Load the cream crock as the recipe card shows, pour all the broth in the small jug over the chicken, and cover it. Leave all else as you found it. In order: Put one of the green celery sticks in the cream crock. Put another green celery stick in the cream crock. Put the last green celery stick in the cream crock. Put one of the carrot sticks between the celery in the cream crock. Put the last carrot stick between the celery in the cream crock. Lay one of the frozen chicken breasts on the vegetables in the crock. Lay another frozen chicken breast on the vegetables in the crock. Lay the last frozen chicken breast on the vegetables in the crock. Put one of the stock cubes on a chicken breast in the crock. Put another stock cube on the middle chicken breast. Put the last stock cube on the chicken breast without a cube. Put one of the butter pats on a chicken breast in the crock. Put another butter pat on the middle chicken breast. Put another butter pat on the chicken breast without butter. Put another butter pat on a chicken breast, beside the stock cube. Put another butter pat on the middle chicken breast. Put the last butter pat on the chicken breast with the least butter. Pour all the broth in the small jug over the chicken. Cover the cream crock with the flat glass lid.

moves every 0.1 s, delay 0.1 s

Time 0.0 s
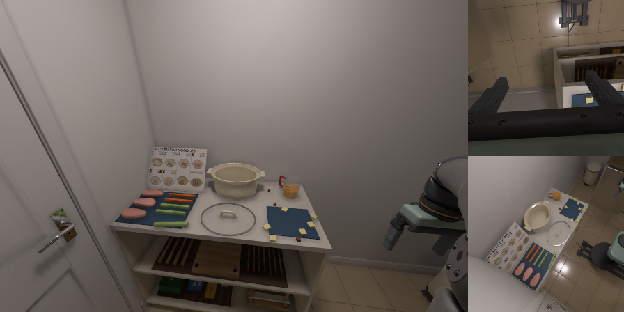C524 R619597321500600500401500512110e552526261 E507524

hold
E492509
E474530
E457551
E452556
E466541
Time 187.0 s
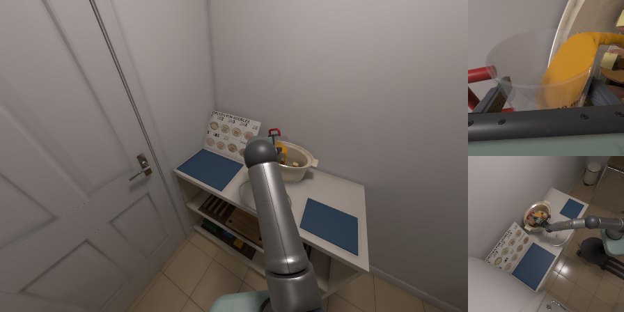C538 R570632456567527569512588454100e519567341 E495538

R500499499503500501500
R500499499503500502500
R500499498503500502500
R501498498503500502500
R501499499503500502500
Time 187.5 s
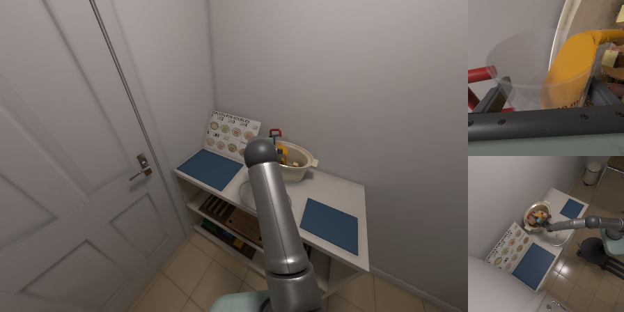C538 R570633455566525570509591459100e519567340 E495538

R501499498503500502500
R501499498503500502500
R501498498503500502500
R501499498503500503500
R501499498503500503500
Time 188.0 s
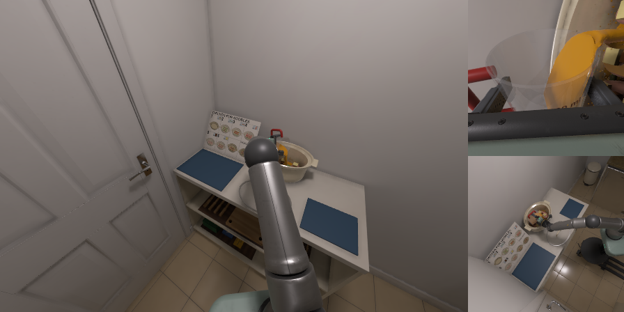C538 R571632454565524572505593464100e519566340 E495538

R501500498503500502500
R502500498504500502500
R502499498504500502500
R502498498503500502500
R502499497503500503500
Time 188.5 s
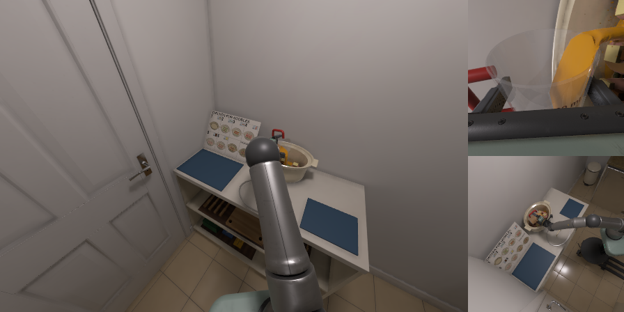C538 R572632453564523573501595470100e520565339 E495538

R502499496504500503500
R502498496505500503500
R502499497505500504500
R503499496505500504500
R503498496505500503500
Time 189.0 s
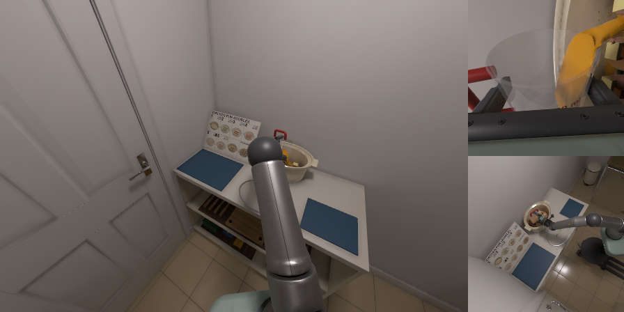C538 R573632452563521575495597477100e521563339 E495538

R503498495505500503500
R504498495505500504500
R505497493507500506500
R506496491510500507490
R507495491511500507500
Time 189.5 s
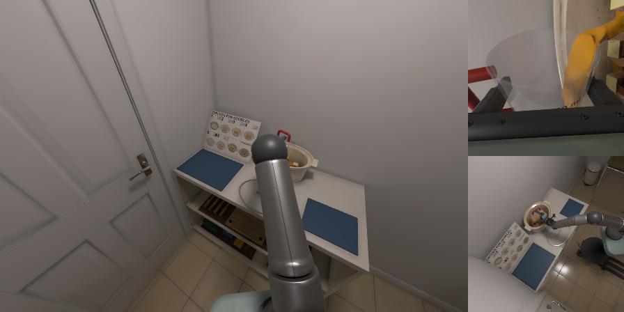C538 R575631448561517577486598490100e524561337 E495538

R508495491510500508500
R507495491510500508500
R506494491511500508500
R506495492511500508500
R506495493510500507500
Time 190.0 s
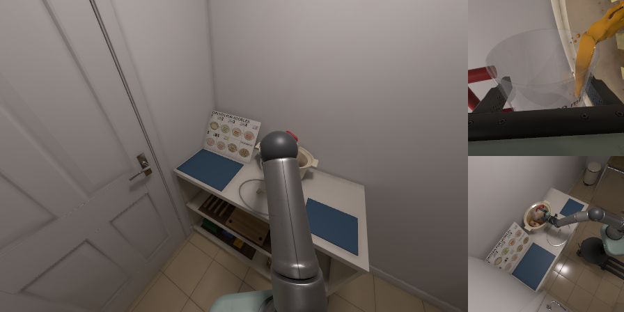C538 R579628444559510580472596508100e529557335 E495538

R505496495509500506500
R502497496507500505500
R501498498504500503500
R501499499
hold
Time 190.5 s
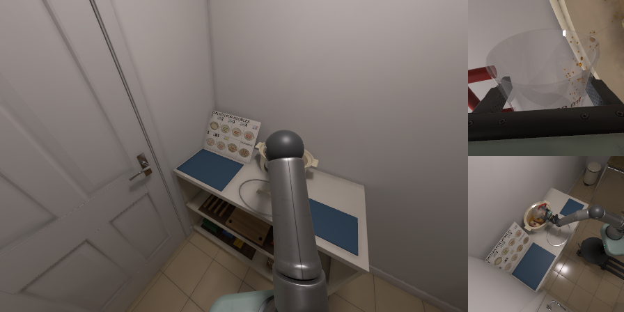C538 R581626441558505581462590522100e532556335 E495538

hold
hold
hold
hold
hold
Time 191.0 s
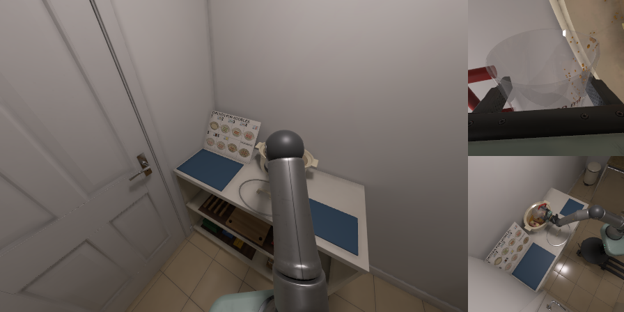C538 R581626441558505581462590522100e533556335 E495538

hold
hold
hold
hold
hold
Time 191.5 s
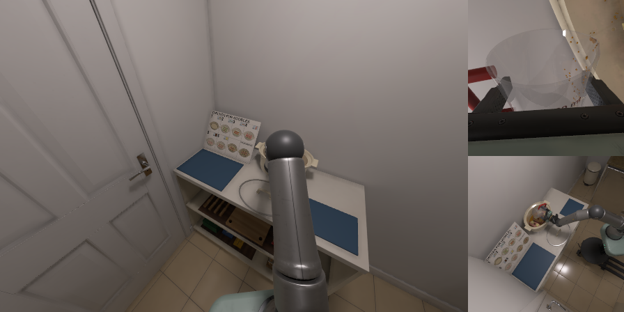C538 R581626441558505581462590522100e532556335 E495538

hold
hold
hold
hold
hold
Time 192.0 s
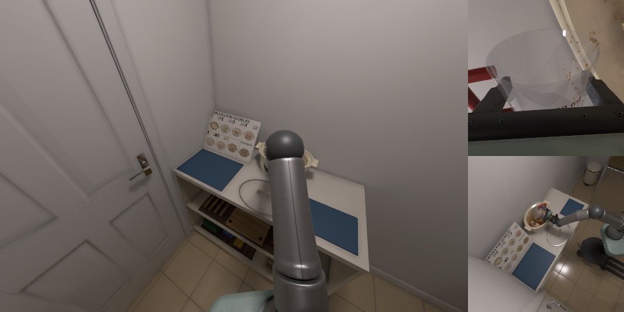C538 R581626441558505581462590522100e532556335 E495538

hold
hold
hold
hold
hold
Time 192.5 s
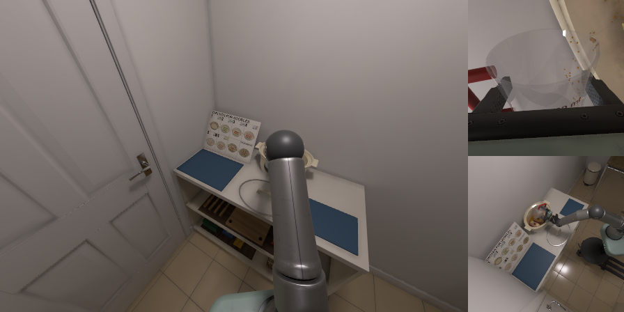C538 R581626441558505581462590522100e532556335 E495538

hold
R498502503495500496500
R494505508488500491500
R488509516479501485500
R483512522472501480500
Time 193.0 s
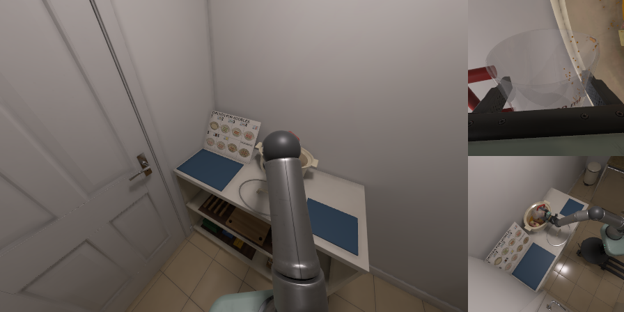C538 R580627443559508581468594514100e531557335 E495538

R481511524470500478500e470519510
R483508523471500478500e462525510
R486504518472500479500e467524508
R489502511473500480500e484517506
R496503505472500479500
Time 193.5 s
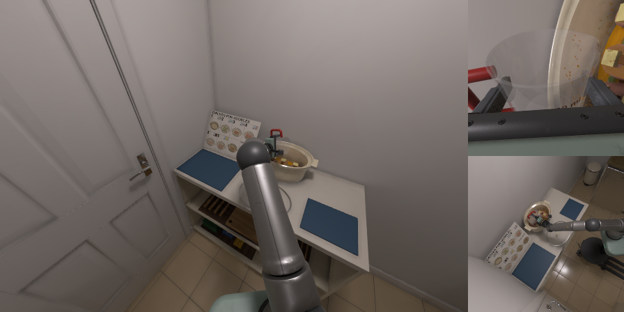C538 R571633455566525570507592460100e514568340 E495538

R501507500470499477500
R503506496468499476500
R505496492468500476500
R507484490468500476500
R510470488468500476500
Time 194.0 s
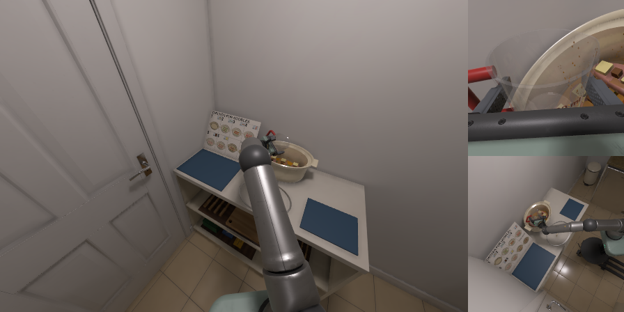C538 R571633454580530552540537416100e516573343 E495538

R520468482474502481500
R537481474486505491500
R550494469496508497500
R555498466500509499500
R553500466500508500500
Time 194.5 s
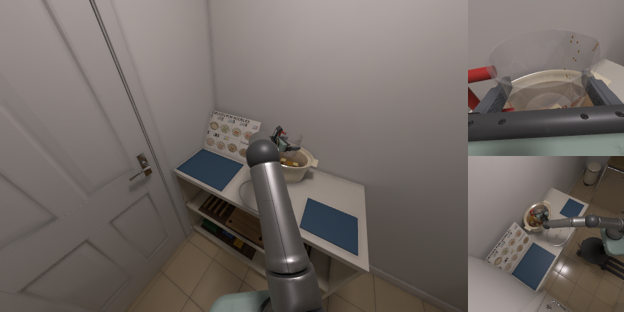C538 R590623440590526535536500407100e521567341 E495538

R553499466500508500500
R554500466500509500500
R553500467500509500500
R553500466500508500500e524494498
R553500466500508500500
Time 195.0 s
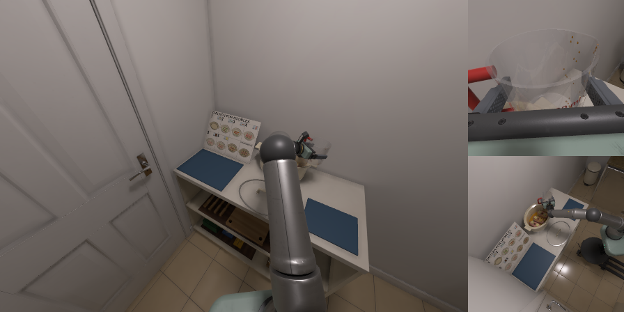C538 R617623423594526522522500403100e530562339 E495538

R553501467500508500500
R552505468500508500500
R548516470500508500500
R539533475500506500500
R530546481500505500500
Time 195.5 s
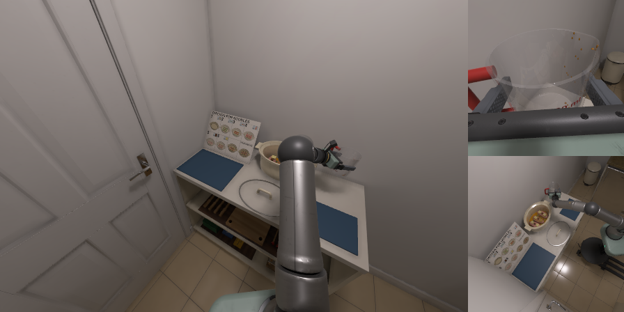C538 R648628404596526506506500400100e544563339 E495538

R524553485500504500500
R520553488500503500500
R515547490500502500500
R511537492500502500500
R506527495
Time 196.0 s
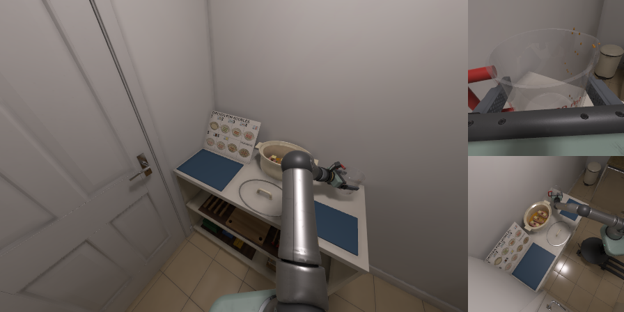C538 R660656396597526499499500400100e552582347 E495538

R502519499
R501514499
R501510499
R500505500
R500501500500500500510
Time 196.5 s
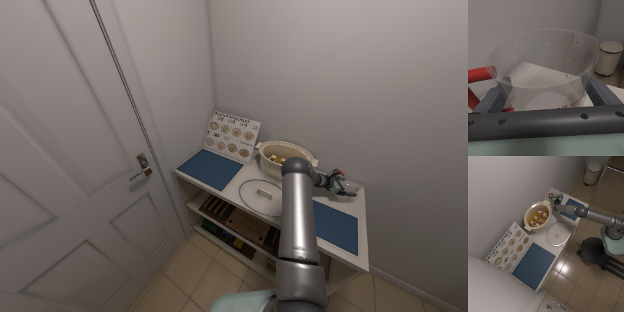C538 R661665395597526499499500400100e554590350 E495538

R500500500
hold
hold
hold
hold
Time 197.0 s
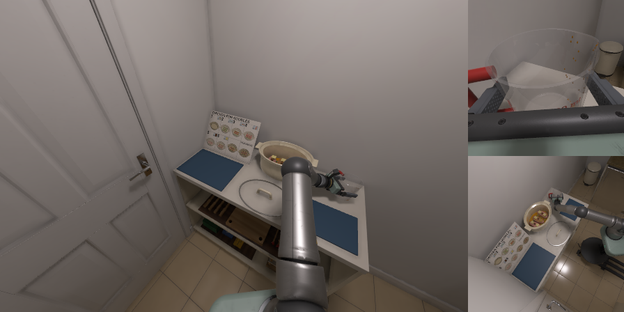C538 R661665395597526499499500400110e554590350 E495538

hold
hold
hold
hold
hold
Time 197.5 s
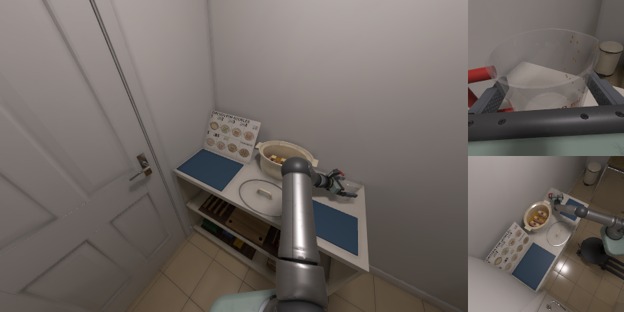C538 R661665395597526499499500400110e554590350 E495538

hold
hold
hold
hold
hold
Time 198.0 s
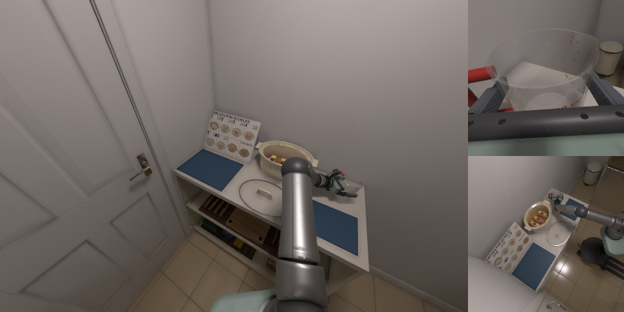C538 R661665395597526499499500400110e554590350 E495538

hold
hold
hold
hold
hold
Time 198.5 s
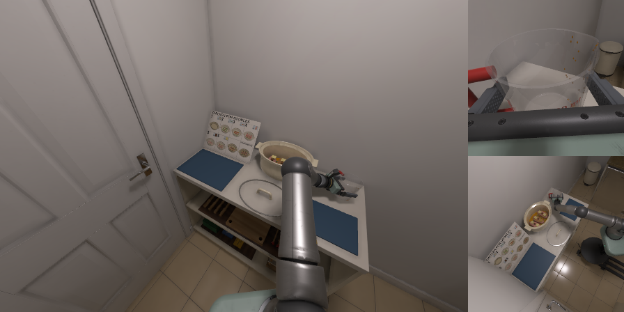C538 R661665395597526499499500400110e554590350 E495538

hold
hold
hold
hold
hold
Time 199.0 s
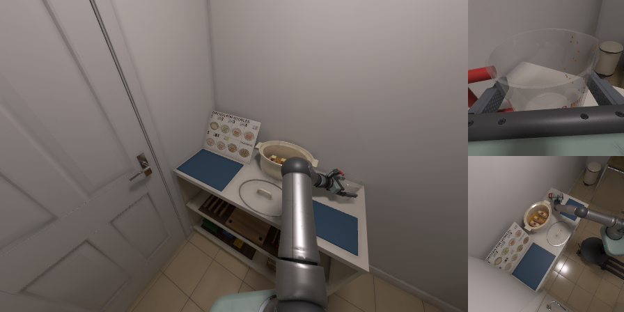C538 R661665395597526499499500400110e554590350 E495538

hold
hold
hold
hold
hold
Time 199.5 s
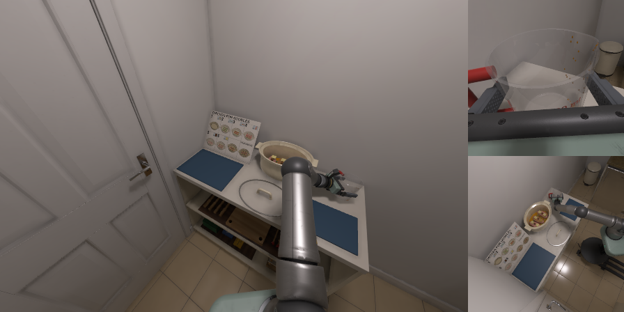C538 R661665395597526499499500400110e554590350 E495538

hold
hold
hold
hold
hold
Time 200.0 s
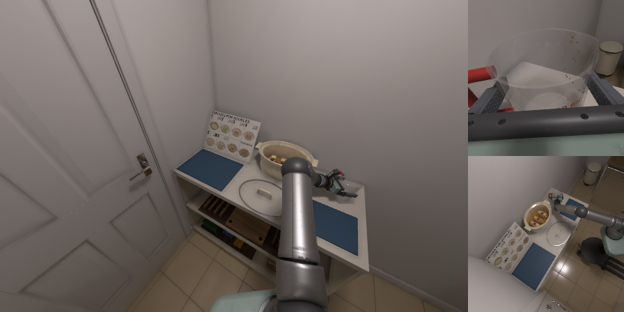C538 R661665395597526499499500400110e554590350 E495538

hold
hold
hold
hold
hold
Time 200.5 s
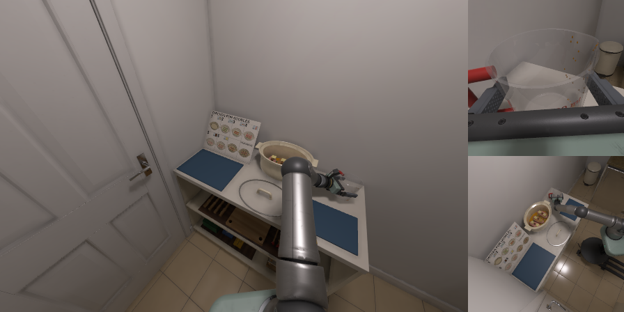C538 R661665395597526499499500400110e554590350 E495538

hold
hold
hold
hold
hold
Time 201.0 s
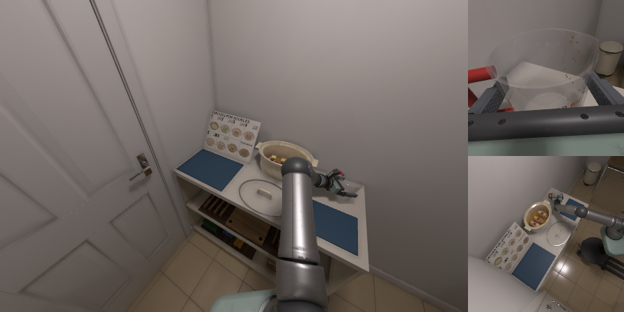C538 R661665395597526499499500400110e554590350 E495538

hold
hold
hold
hold
hold
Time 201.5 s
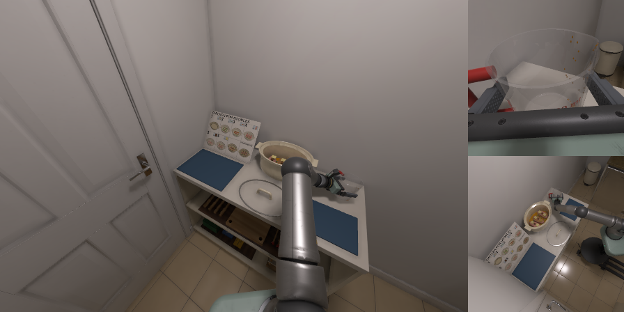C538 R661665395597526499499500400110e554590350 E495538

hold
hold
hold
hold
R493498500
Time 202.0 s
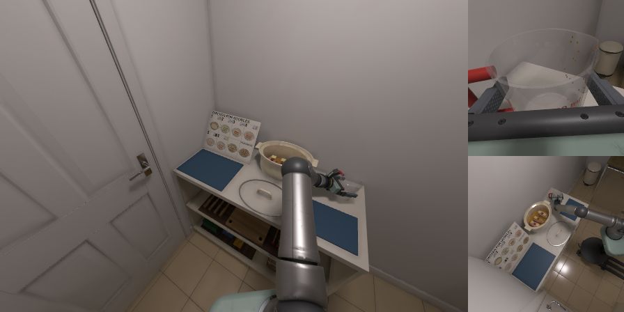C538 R661665395597526499499500400110e554590350 E495538

R484496500
R471492501
R462490500
R457490497501500502500
R455493493502500504500
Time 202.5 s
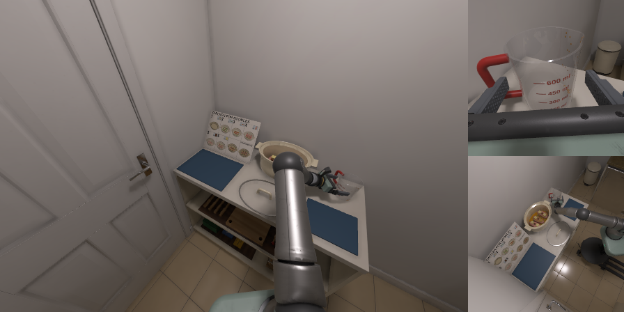C538 R647661395596526499499500400110e546585349 E495538

R452496485504501508500e478466486
R449499478507501512460e481459480
R448500475509501514460
R446501478509502516460
R444502484509503519466
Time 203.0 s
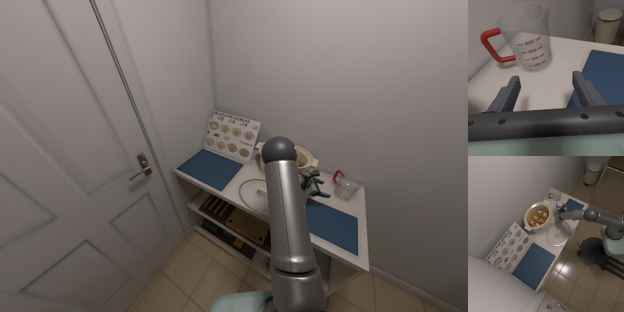C538 R619659385589545503497512401070e532564341 E495538

R442502489510503521500
R440502497512504523500
R438502504512505525500
R438501508511505526500
R438500511511505527500
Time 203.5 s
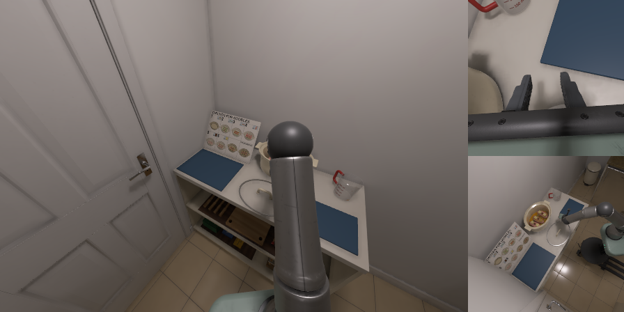C538 R589660382567573510484527405040e531545325 E495538

R438500512511506527500
R438499512510507527500
R440498511508507527500
R447498510507506524500
R461498509505504518500
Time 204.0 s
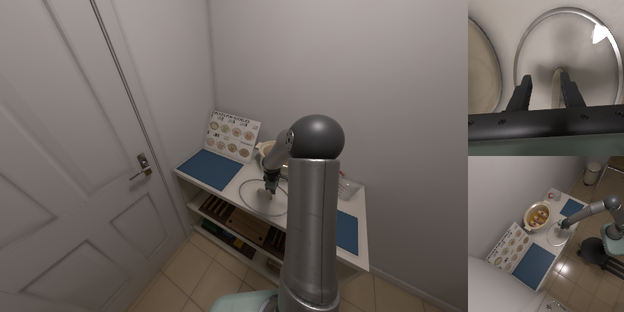C538 R555660388527594520458530414040e538537315 E495538

R476499506503503512500
R490499503
R497500501
hold
hold
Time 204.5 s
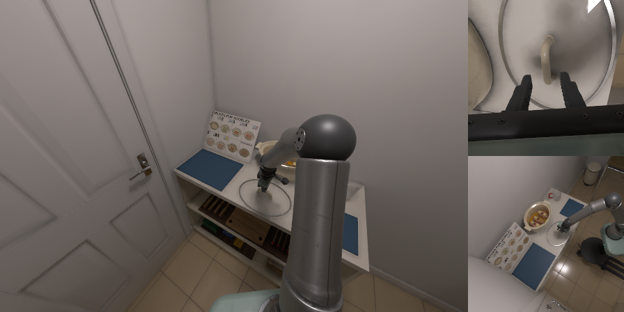C538 R542659390510596525449526418040e542537314 E495538

hold
hold
hold
hold
hold
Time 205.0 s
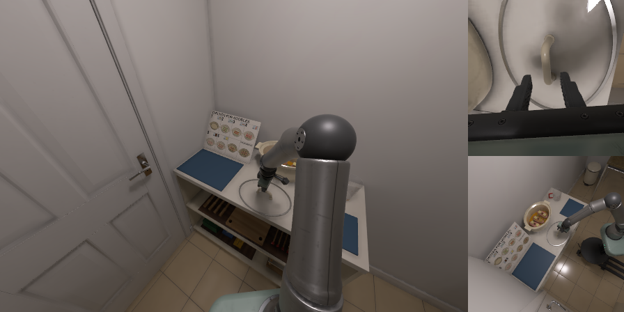C538 R542659390510596525449526418040e542537314 E495538

hold
hold
hold
hold
hold
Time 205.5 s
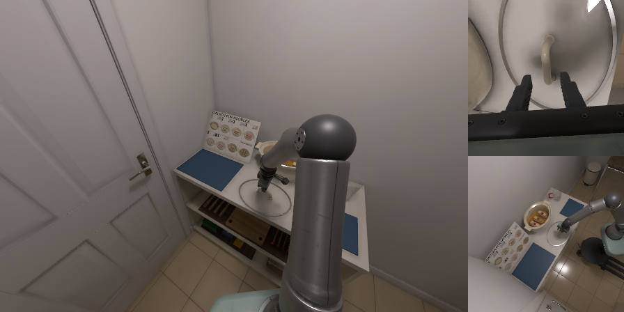C538 R542659390510596525449526418040e542537314 E495538

hold
hold
hold
hold
hold
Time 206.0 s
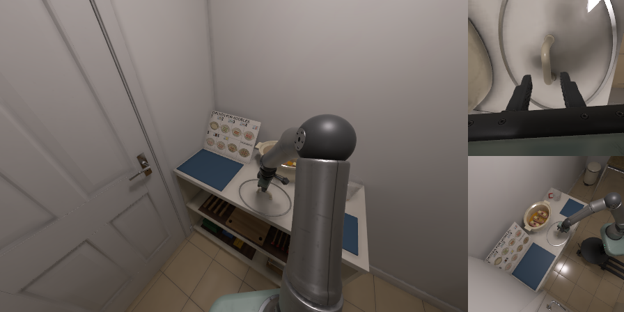C538 R542659390510596525449526418040e542537314 E495538

hold
hold
hold
hold
R501508501
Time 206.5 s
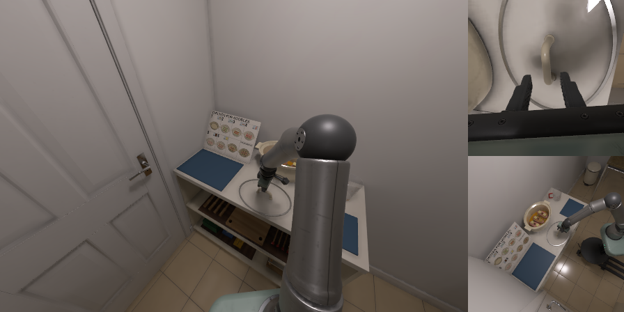C538 R542659390510596525449526418040e542537314 E495538

R501516504
R502523506
R503527507500500501500
R503524506
R502518505
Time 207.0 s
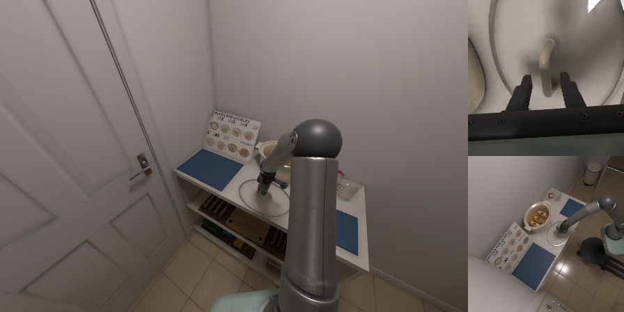C538 R544670393509597524448525418040e542542321 E495538

R500509502
hold
R500500500
R500500500500500500467
hold
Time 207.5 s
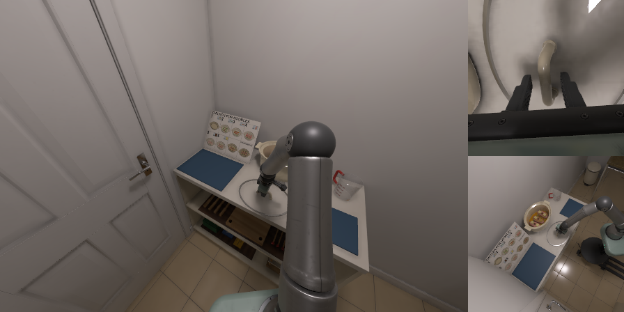C538 R544674394509597525449526418040e542545324 E495538

hold
hold
hold
hold
hold
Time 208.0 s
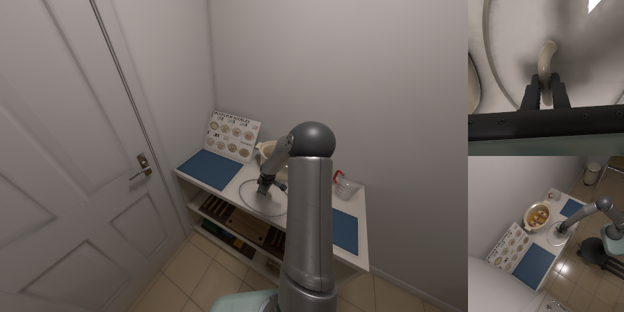C538 R544674394509597525449526418014e542545324 E495538

hold
hold
R500491500
R500481500
R500463501
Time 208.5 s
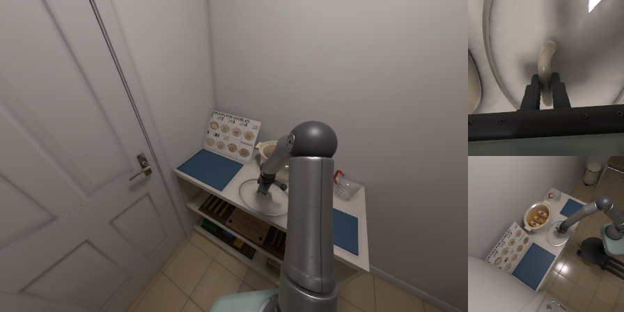C538 R544672393509597524448525418014e543545323 E495538

R500448500
R500441500
R500440501
R501441503
R505444508
